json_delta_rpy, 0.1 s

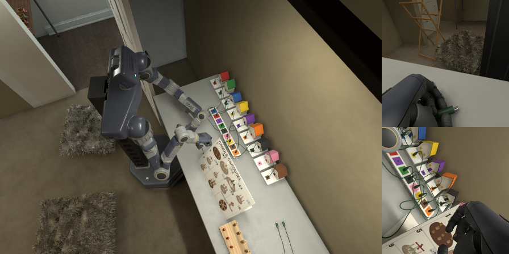R 422 -216 261, 17 -30 -94, 86 51 0, 11, tips 18 28 106, 17 66 108, 6 43 74, -10 40 66, -21 39 60. L 279 6 -4, -40 25 -88, 52 85 0, 1, tips 18 -34 105, 19 -56 107, 7 -44 70, -10 -40 62, -21 -40 56. Base. Camera 348 -755 1607, 0 45 -89, 100 -6 -3

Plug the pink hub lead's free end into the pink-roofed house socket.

{"right": {"grip": 0.11}, "left": {"grip": 0.00, "middle": {"middle_x": 0.0, "middle_y": -0.1, "middle_z": -1.7}, "ring": {"ring_x": 0.0, "ring_y": 0.0, "ring_z": -1.2}, "little": {"little_x": -0.7, "little_y": -0.1, "little_z": -1.0}}}
